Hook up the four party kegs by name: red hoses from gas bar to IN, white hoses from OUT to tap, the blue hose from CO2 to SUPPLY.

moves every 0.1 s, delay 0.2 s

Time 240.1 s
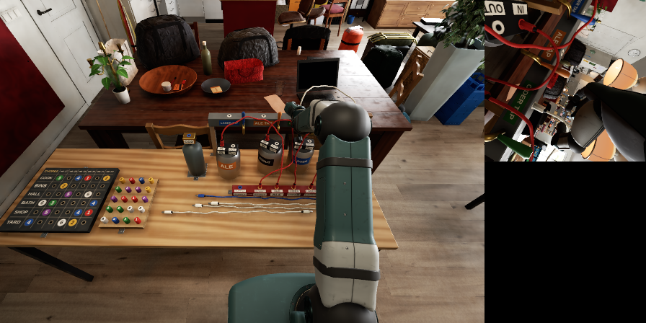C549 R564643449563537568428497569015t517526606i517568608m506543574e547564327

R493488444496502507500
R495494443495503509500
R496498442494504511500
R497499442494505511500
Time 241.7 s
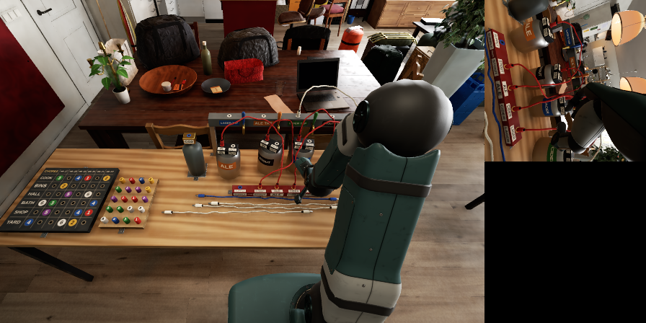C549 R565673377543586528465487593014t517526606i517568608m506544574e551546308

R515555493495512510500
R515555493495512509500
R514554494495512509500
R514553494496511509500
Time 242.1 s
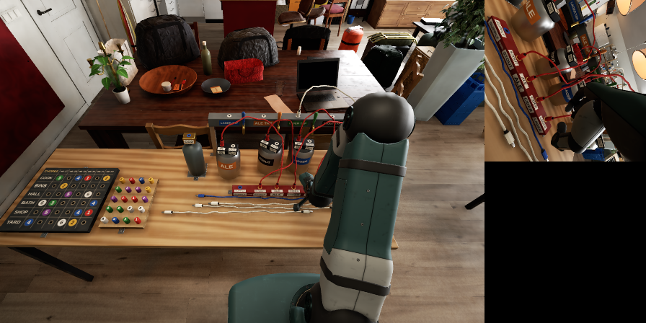C549 R570696374534593514483491598014t517526606i517568608m506544574e558562323

R511549495497509507500
R509545496498507505500
R506540497499504503500
R504536497499502501500
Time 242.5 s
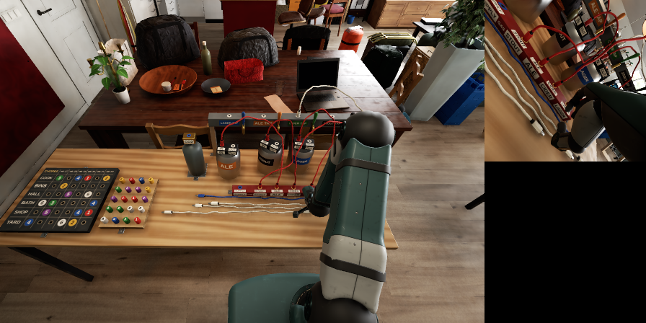C549 R575717371525597505498495600014t517526606i517568608m506544574e564579333

R502528498
R501519499
R500510500
R500504500
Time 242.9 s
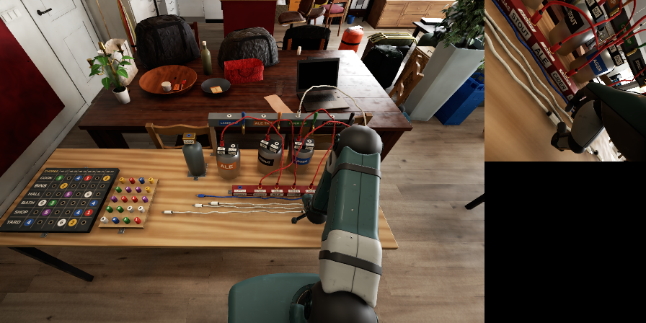C549 R576730370524597504500496600014t517526606i517568608m506544574e566590337

hold
hold
R499508503
R499515505501500501500t500504499i501495498m500500499
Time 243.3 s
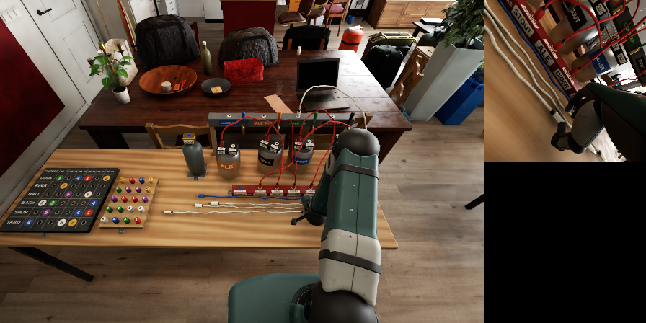C549 R576731370525597504499496600014t517526606i517568608m506544574e566592338

R499514504t500501500i500499500m500500501
R499508500t500507498i501494497m500500498
R500503493500500500500t500499501i500500501m500500501
R500502488500501500500t500499501i500501501
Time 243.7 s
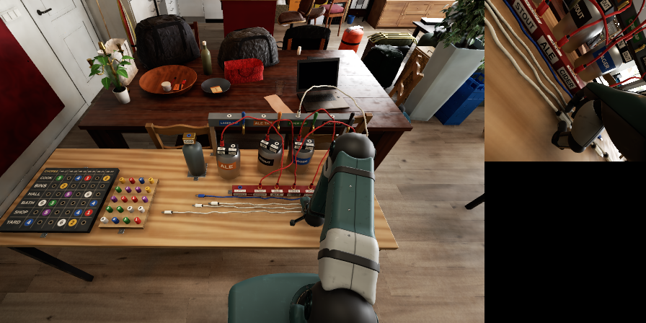C549 R575736371524597505500495600008t517530605i518564606m506543573e566597339

R500504493m500500501
R500506500
R500504503
R500501502
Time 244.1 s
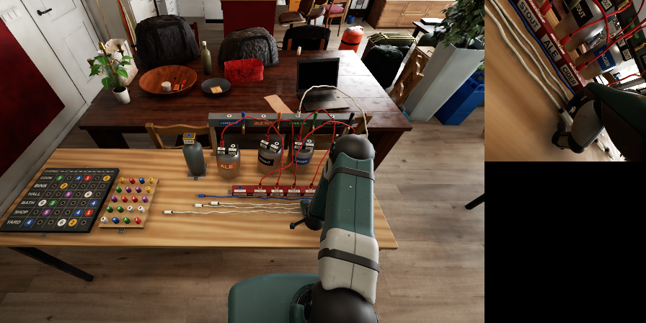C549 R575737369524597504501495600011t517528606i518566608m506543574e567598339

hold
hold
Rt500505500i500495500
hold
Ri500495500
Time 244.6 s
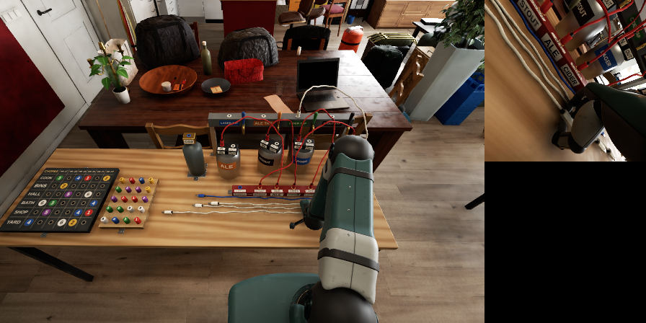C549 R575737370524597504501495600010t517529606i518565608m506543574e567598340

Ri501495500
Ri501495500
Rt500497500i500499499
Rt501509495i502489494m500500498
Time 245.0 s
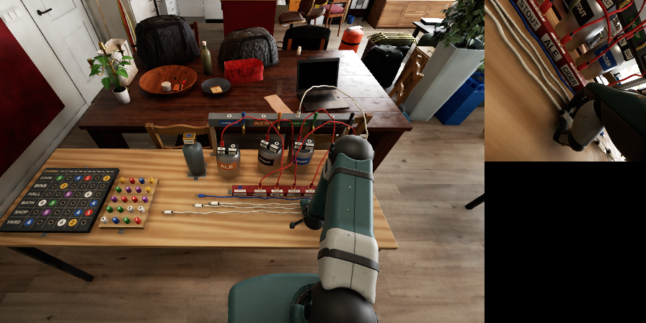C549 R575737370524597505501495600005t517532607i518561609m506543574e567598339

Rt503519489i504481487m500500497
Rt504525485i506476484m500500497
Rm500500497
R500499499m500500497
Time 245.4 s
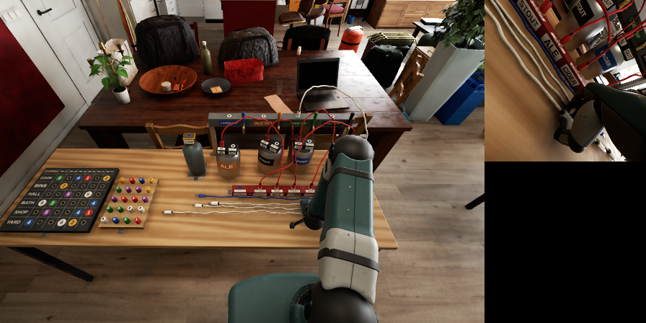C549 R575737370524597505501495600001t518535605i518559607m506543571e567598339

R500494499t503523486m500500497
R500489500i505476483m500500497
R500487500t503520488i505479486m500500497
R500489500t502516491i504482489m500500497
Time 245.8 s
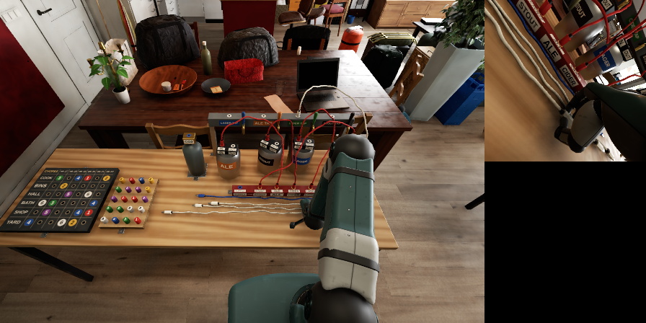C549 R575735370524597505501495600001t518535605i518559608m506543568e566596339

Rt502512494i503485492m500500497
R500498500t501510495i502487493m500500497
hold
hold
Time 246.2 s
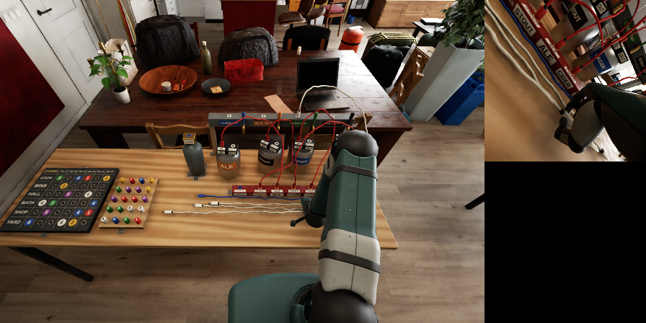C549 R575732370524597504500495600002t518534606i518559608m506544564e566593338

Rm500502499
hold
R498497501501500501500
R493491502502502502500
R485480504505504505500
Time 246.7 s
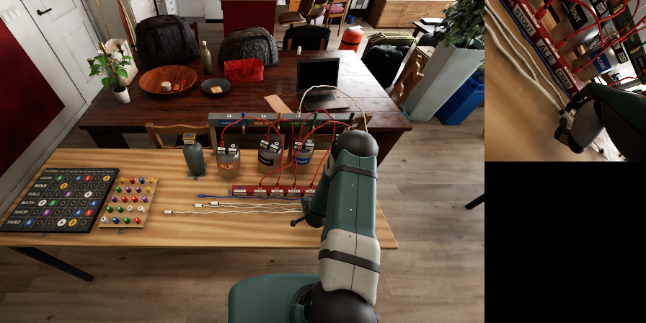C549 R575732370524597505501495600002t517534605i518559608m506545562e566593338

R477469507509506508500
R470460510511507511500
R467457511511507513500t502512494i503486492
R465456511511507515500t502515492i503484490
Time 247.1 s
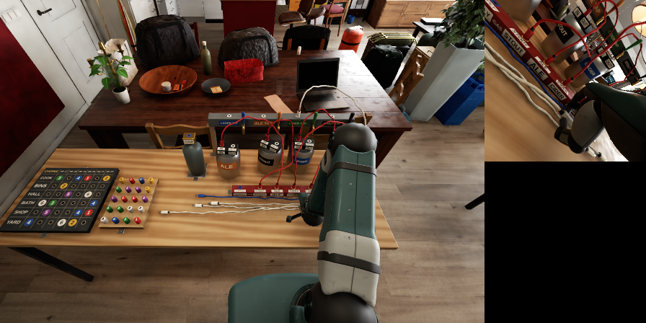C549 R564718373511598516511483598003t517534605i518559608m506545562e560584337

R465456510512507516500t502517490i504482488
R465457511511506516500t503520489i505480487
R465458512511505516500t503522487i504478484
R465459513510504517500t504524485i505476482
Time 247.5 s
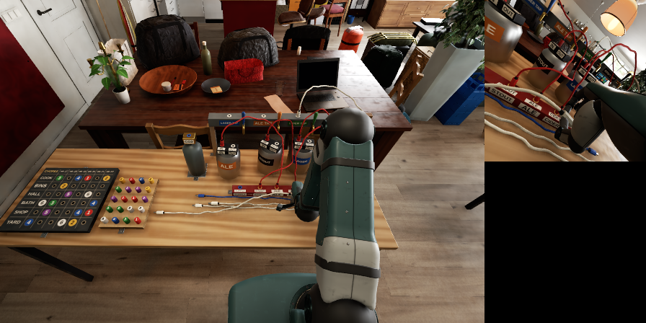C549 R550699378492595531525472593002t517535605i518558608m506545562e551571332

R464461513510504518500
R464463514509503518500
R464464515509502518500
R464466517508502518500t504522487i504478484
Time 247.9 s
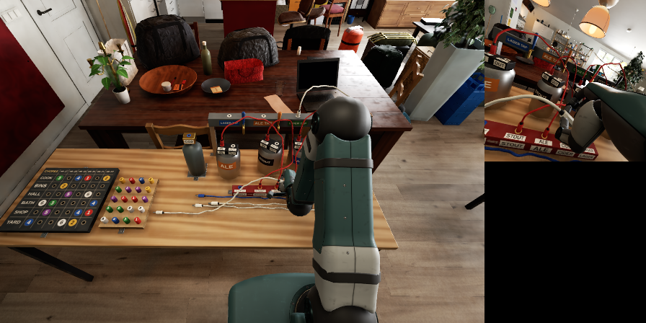C549 R536685384474586543536467587002t517535605i519558608m506545562e543562326

R465470518507502519500t505522486
R467476521507502519500t505523485i505477482
R469481525507502519500
R470488529506502520500t504521487i505478484
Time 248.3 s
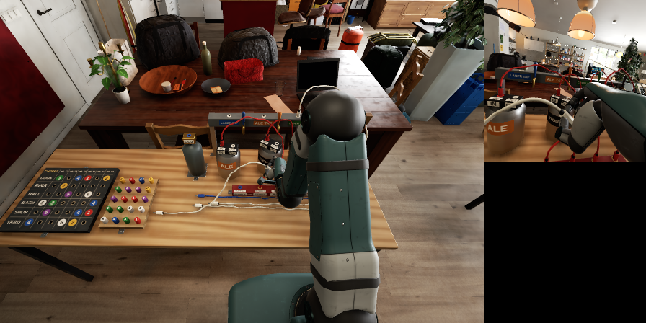C549 R522671392454571553547470583002t517535605i519558608m506545562e537558322

R471494532505502520500t503518490i504481488
R473500536505502519500t503514493i503485491m500500499
R475505539505502519500
R477509541505502520500t503517491i504482488
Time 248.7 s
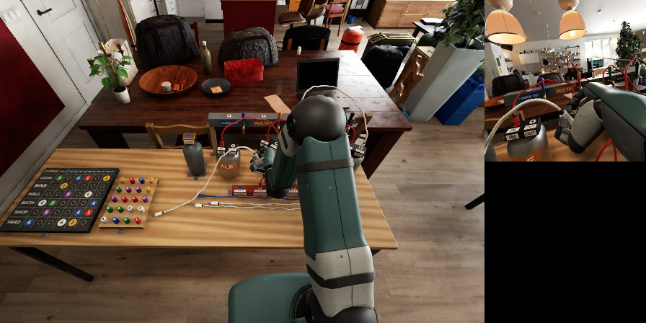C549 R509668405438552559557478580002t517535605i518559608m506545562e531564327

R477511542504501520500t503519489i504480486m500500501
R477512541504501519500t504522487i505478484
R477512539503500517500t504524485i505477482
R478512534502499513500i506477482
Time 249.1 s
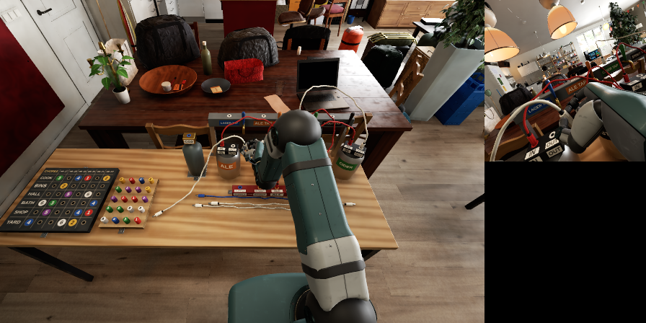C549 R497671425426526562563492578002t517535605i518558608m506545562e526579335

R479510527501499507500
R482508519501498503500
R487506513
R492504508500499500500
